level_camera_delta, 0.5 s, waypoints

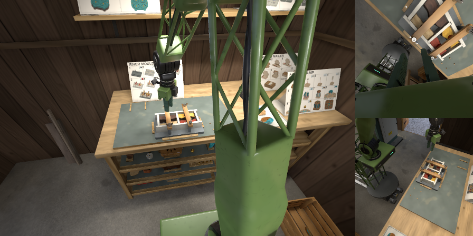R -44 462 584, 0 100 0, 35 0 93, 34. Base. Camera 1533, 0 67 74, 100 0 0

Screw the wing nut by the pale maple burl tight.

R500494500500500500500 B500500500
